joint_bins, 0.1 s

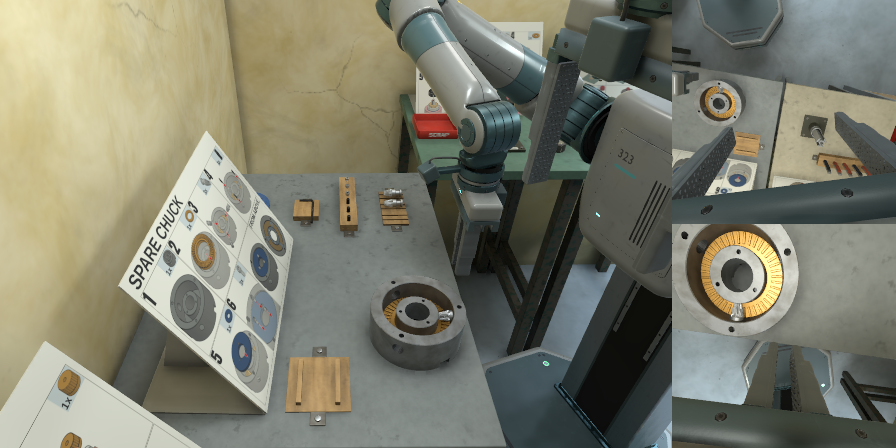R joints 124 22 -110 124 -66 69 110, 438 -50 98, 0 0 -100, -31 -95 0, 16. L joints 145 32 -110 83 133 -107 49, 528 221 414, 0 0 -100, 0 100 0, 128. Torso joints 594. Base. Camera 846 473 648, -25 -76 -59, -95 32 0

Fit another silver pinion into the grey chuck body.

130 142 124 135 125 130 122 38 128 128 128 128 128 128 128 255 128 128 128 128
